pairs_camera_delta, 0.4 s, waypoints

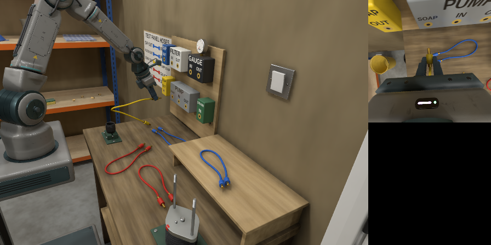R -143 -124 1189, 33 75 58, 48 40 -78, 15. Camera 582, 5 -90 -43

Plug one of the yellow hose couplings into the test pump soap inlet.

position x=+11 y=-3 z=+5 rotation rx=+0.2 ry=+0.0 rz=-0.1 grip=-15
